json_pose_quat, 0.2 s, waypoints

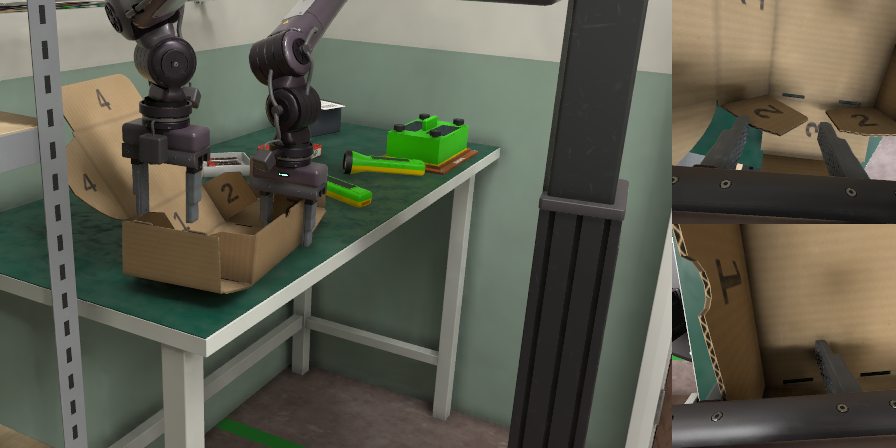R 331 64 14, 3 0 -100, 100 2 3, 59. L 431 253 97, 2 0 -100, -100 -5 -2, 67. Base. Camera -151 1157 458, 32 -89 -33, -93 -36 4
{"right": {"position": [0.331, 0.064, 0.014], "rotation": [0.010, 0.699, 0.715, 0.011], "gripper": 0.059}, "left": {"position": [0.431, 0.253, 0.097], "rotation": [0.006, -0.726, 0.687, -0.007], "gripper": 0.067}, "base": [0.000, 0.000, 0.000]}

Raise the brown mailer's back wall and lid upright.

{"right": {"position": [0.333, 0.062, 0.002], "rotation": [0.000, 0.699, 0.715, 0.001], "gripper": 0.060}, "left": {"position": [0.404, 0.255, 0.092], "rotation": [-0.001, -0.713, 0.701, -0.001], "gripper": 0.066}, "base": [0.000, 0.000, -0.001]}
